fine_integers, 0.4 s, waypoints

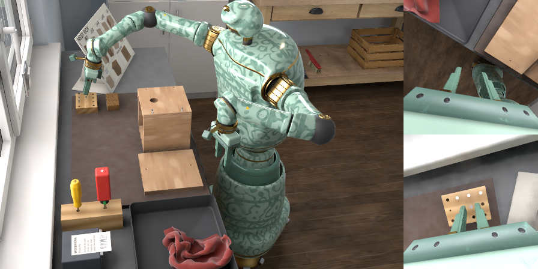R 647 -401 88, 28 -8 -96, -30 -95 -1, 20. L 419 344 186, 0 0 -100, 0 -100 0, 44. Base. Camera 1152 1381 1215, -42 -68 -59, -87 49 6
64740,-40096,8802,30402,-4652,4589,2022,41908,34350,18629,31414,-18,17,4393,0,0,0

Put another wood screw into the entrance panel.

64687,-40096,6417,30487,-4681,4571,2022,41906,34355,18632,31413,-17,20,4393,-1,-3,0
